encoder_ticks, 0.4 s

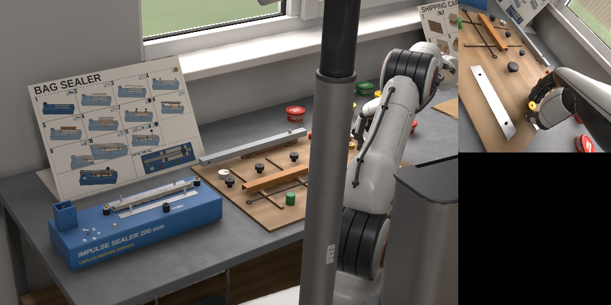R joints 53 47 65 15 84 -126, 571 -449 31, 0 0 -100, 82 57 0, 31, tips 22 41 176, 33 92 178, 9 93 178, -14 57 94, -30 55 85. Torso joints 388. Base. Camera -729 631 887, 80 -39 -47, -43 -90 1
2647,2583,2788,2222,3005,612,31,22,41,176,33,92,178,9,93,178,-14,57,94,-30,55,85,388,0,0,2048

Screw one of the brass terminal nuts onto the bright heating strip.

2648,2584,2786,2222,3007,611,19,22,46,176,33,85,178,9,85,178,-15,57,94,-30,55,85,388,0,0,2048
